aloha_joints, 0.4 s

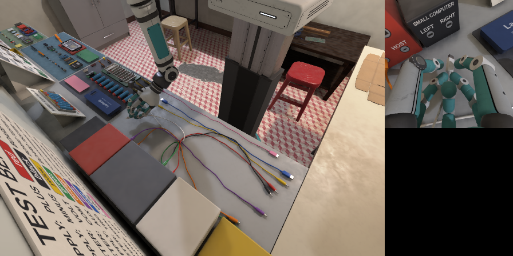R joints 29 81 109 -15 -61 155, 538 -197 43, 77 -16 -62, -64 -25 -73, 23, tips 0 -29 146, 28 -9 147, 6 7 146, 12 -17 93, -8 -3 146. Torso joints 940. Base. Camera 717 393 669, -40 -44 -80, -72 70 -3
[0.504, 1.410, 1.902, -0.267, -1.066, 2.697, 0.15, 0.000, -0.029, 0.146, 0.028, -0.009, 0.147, 0.006, 0.007, 0.146, 0.012, -0.017, 0.093, -0.008, -0.003, 0.146, 0.940, 0.000, 0.000, 0.000]

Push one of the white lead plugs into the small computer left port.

[0.592, 1.410, 1.745, -0.683, -0.925, 2.762, 0.14, 0.000, -0.029, 0.146, 0.028, -0.009, 0.147, 0.004, 0.005, 0.145, 0.012, -0.017, 0.093, -0.006, -0.002, 0.145, 0.940, 0.000, 0.000, 0.000]
